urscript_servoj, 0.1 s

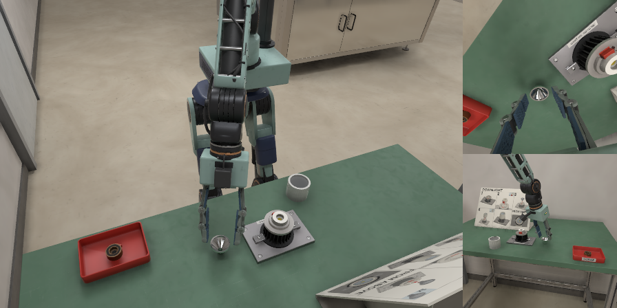R joints 21 43 -2 98 4 17 -3, 604 -243 919, 35 -15 -93, 40 92 0, 56. Torso joints 410. Base. Camera 1011 -373 1506, -72 26 -65, 32 95 3
servoj([0.3703, 0.7432, -0.0372, 1.7114, 0.0644, 0.2997, -0.0446])
rq_move(151)
set_torso([0.410])
set_base([0.000, 0.000, 0.0000])

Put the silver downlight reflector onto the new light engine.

servoj([0.3690, 0.7819, -0.0379, 1.6875, 0.0651, 0.2828, -0.0426])
rq_move(153)
